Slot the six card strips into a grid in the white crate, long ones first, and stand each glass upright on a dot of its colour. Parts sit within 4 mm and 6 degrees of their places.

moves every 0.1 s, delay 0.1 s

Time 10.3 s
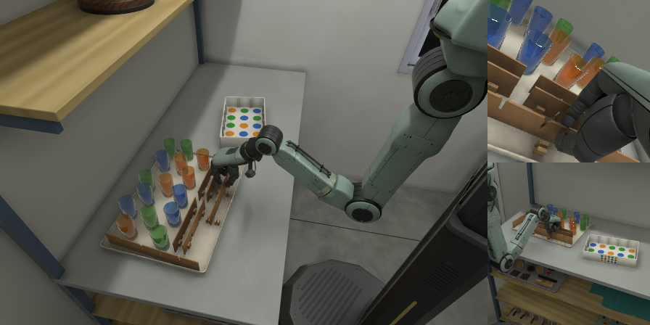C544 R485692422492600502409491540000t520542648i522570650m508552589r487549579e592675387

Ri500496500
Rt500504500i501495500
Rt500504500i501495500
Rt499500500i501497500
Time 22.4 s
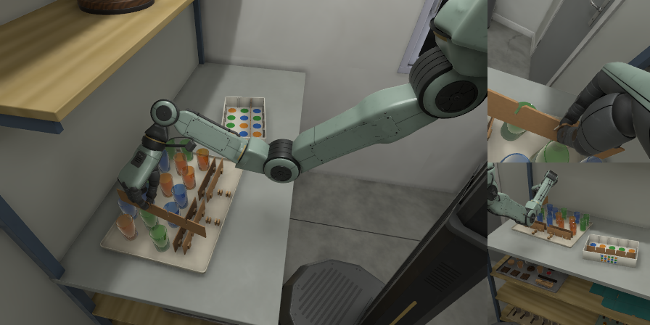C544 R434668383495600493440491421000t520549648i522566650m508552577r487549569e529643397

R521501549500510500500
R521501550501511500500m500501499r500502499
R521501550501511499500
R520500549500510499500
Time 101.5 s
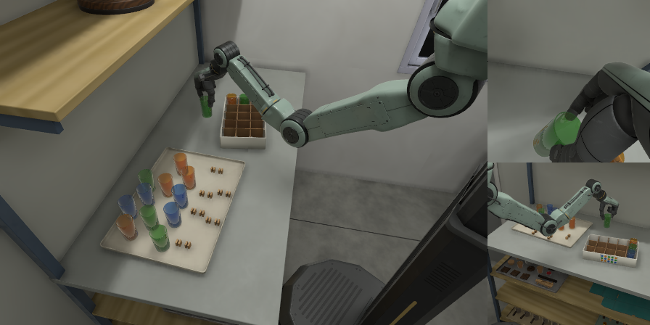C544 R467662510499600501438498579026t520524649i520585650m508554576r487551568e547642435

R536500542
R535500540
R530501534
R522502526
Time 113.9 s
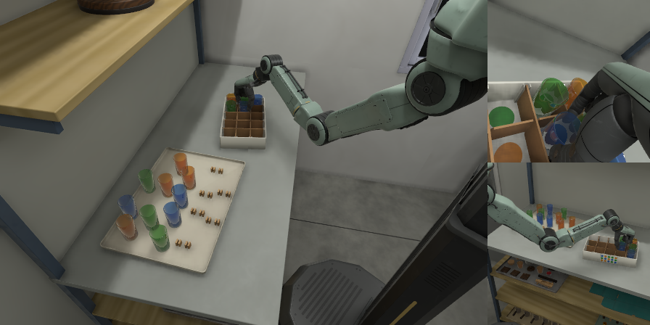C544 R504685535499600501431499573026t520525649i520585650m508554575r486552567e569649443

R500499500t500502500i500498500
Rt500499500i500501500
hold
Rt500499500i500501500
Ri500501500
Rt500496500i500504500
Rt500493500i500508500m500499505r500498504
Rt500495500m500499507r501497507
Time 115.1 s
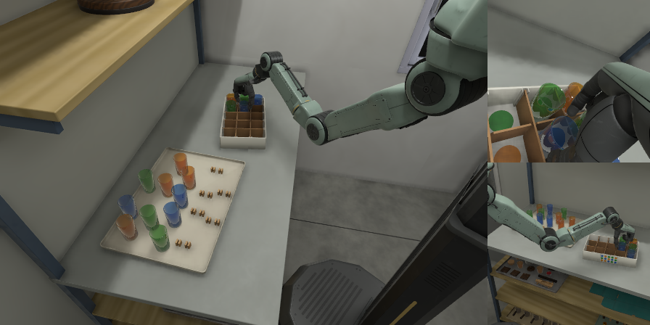C544 R503681534498600501432498573038t520517649i519595650m508554585r487549576e569648443

R469493460
R467496457m500500501r500500501
R468499457r500500501
R468500458i500499500
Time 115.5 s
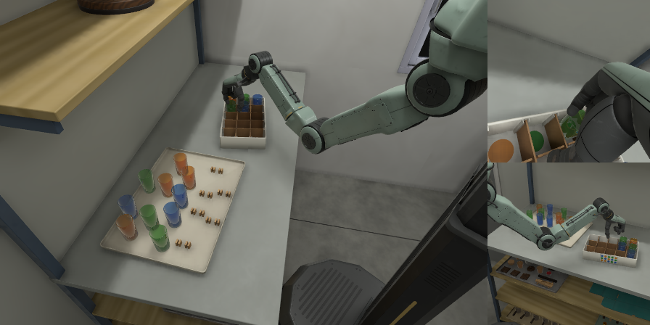C544 R490676518499600501432498573037t520517649i519595650m507553589r487548579e563652435

R468500459
R467500458
R467500458
R468500458
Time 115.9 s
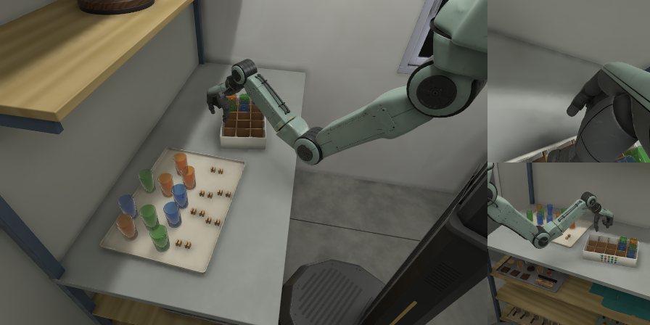C544 R475676499499600501432498573037t520517649i519594650m508553589r487548580e557654426

R468500458
R467500458
R467500458
R468500458
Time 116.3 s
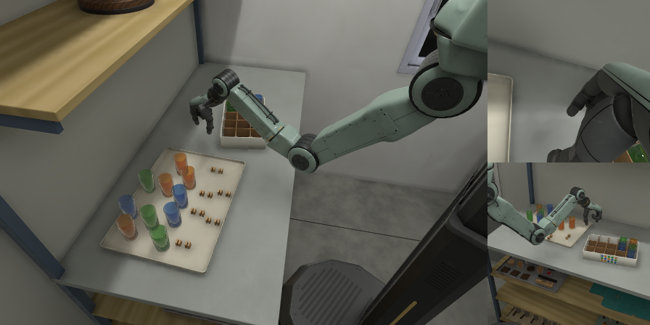C544 R461676480499600501432499573037t520517649i519594650m508553589r487548580e551654417

R468500458
R467499458
R467499458
R468500458
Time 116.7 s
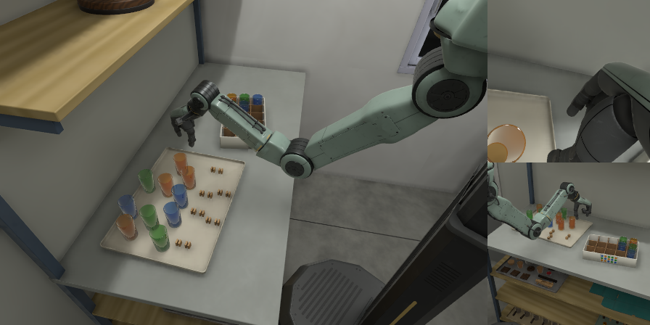C544 R446676461499600501432499573037t520517649i519594650m508553589r487548580e543652409

R468500458501500501500
R468500458
R467500458
R468500458
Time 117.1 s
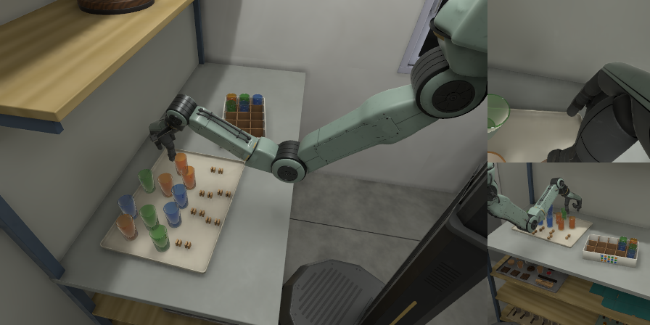C544 R431676442498600502432498573037t520517649i519594650m508553589r487548580e535647401

R472501464
R478501471
R487501483
R495500494
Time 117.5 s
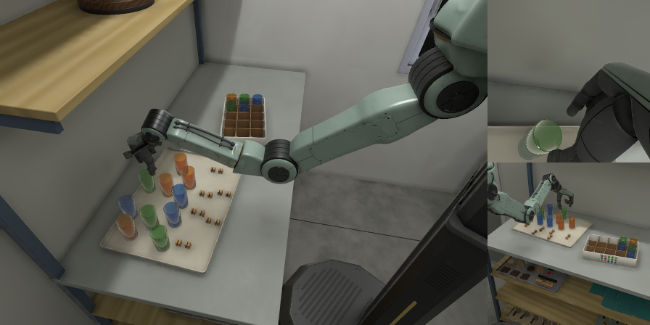C544 R419677426499600502432498573037t520517649i519594650m508553589r487548580e526640394

R500500500
hold
hold
hold
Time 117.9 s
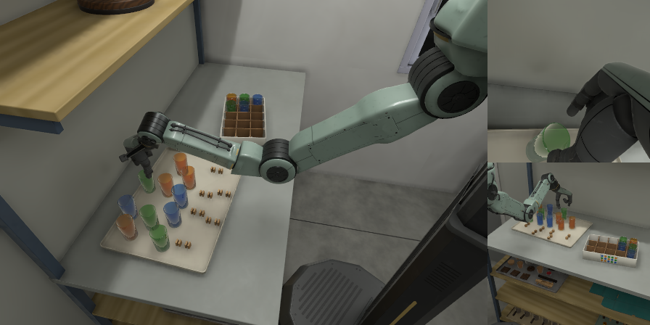C544 R417677425498600502432498573037t520517649i519594650m508553589r487548580e526639393

R501508500
R502517500
R502518500
R500514500t499502500i500497500
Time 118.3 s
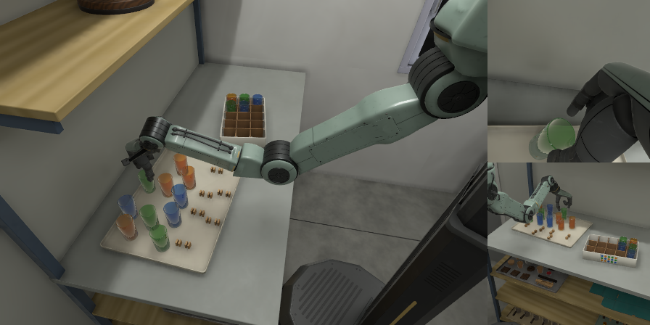C544 R418682424498600502432498573037t520517649i519594650m508553589r487548580e527641393

R500510500t499505500i500494500
R500507500
R501504500t500505500i500494500
Rt500505500i500493500
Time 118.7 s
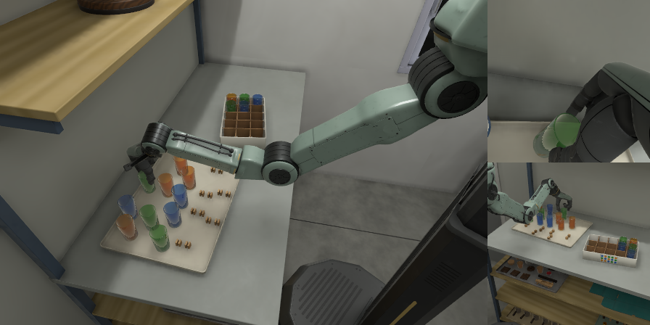C544 R418686424498600502432498573031t519521649i520589650m508553589r487548580e527641393

Ri500493500
Rt500501499i500497499
Rt501506499i501493499m500500499r500500499
Rt501511498i501489498m500500496r500500496
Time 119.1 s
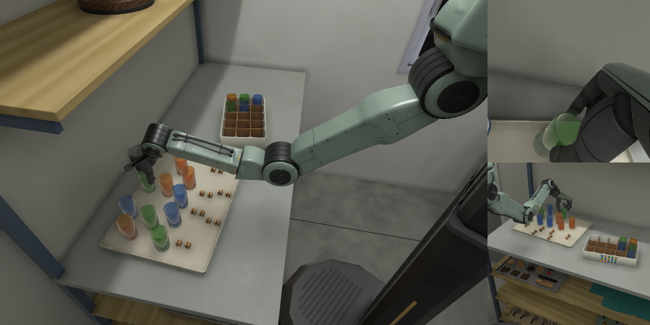C544 R418686424498600502432498573027t519523649i520586650m508553589r487548580e528642393

Rt502514497i502487497
Rm500500496r500500496
R500497500t501515498i502486497m500500496r500500497
R500484500m500500496r500500497
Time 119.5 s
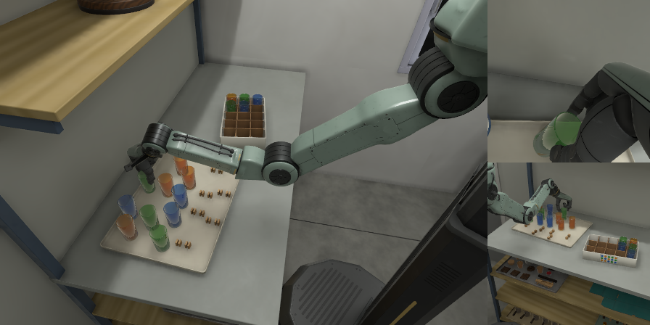C544 R418686424498600502432498573025t520524648i520584650m508553585r487548575e528642393

R501468502m500500496r500500497
R508458509m500500496r500501497
R517457518
R526466528m500500497r500501497
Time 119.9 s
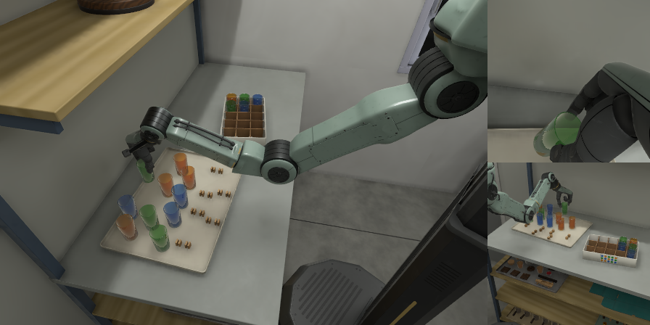C544 R420671427498600502432497573025t519525649i520585650m508553579r487549572e527641394

R532477536m500501497r500501497
R536488540
R537494541
R538498541r500502499
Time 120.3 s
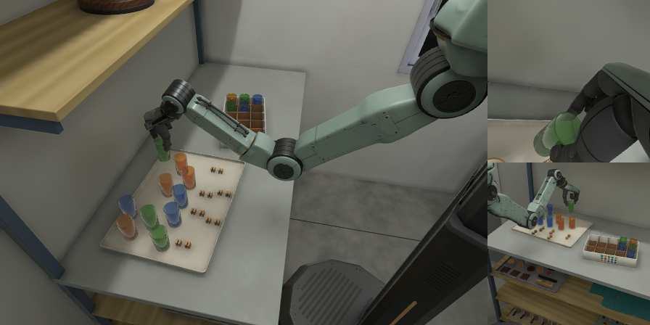C544 R435662443497600502432497573026t519525649i520585650m508554576r487550568e532645401

R538500541
R538500542500500499500
R537500542
R537500541
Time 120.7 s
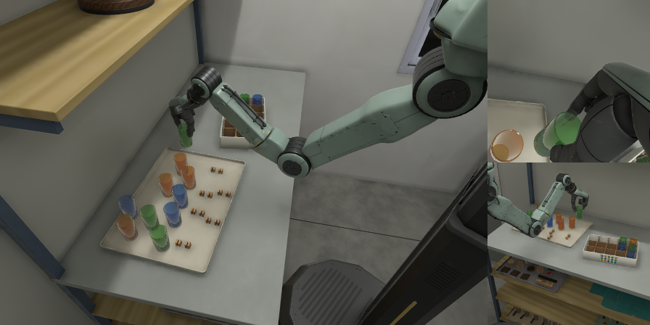C544 R452662461498600502431497573026t519525649i520585650m508554576r487552568e542651410

R537500541
R537500540
R537500541
R537500541
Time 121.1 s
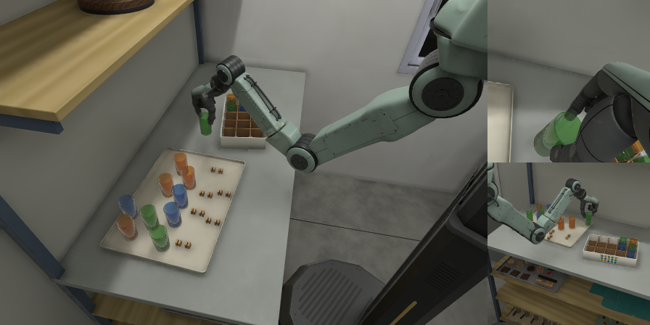C544 R468662480498600502431497573026t519525649i520585650m508554576r487552568e551654418

R537500540
R537499541
R537499541
R537500541
